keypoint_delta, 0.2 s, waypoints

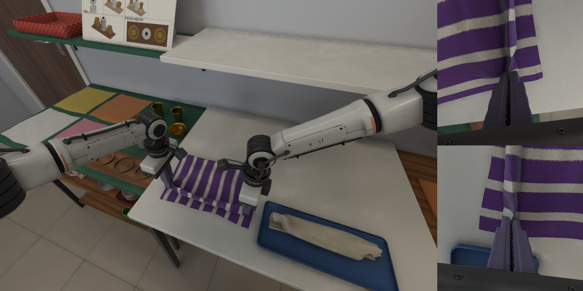R 89 560 274, -2 100 -3, 34 3 94, 3. L -175 559 368, -1 100 -3, -34 -3 -94, 2. Base. Head -10 45. Camera 1373, 0 71 71, 100 0 0

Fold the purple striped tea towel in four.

R500504500503500504500500496 L497502492502500506498500498 B500500500 E500500
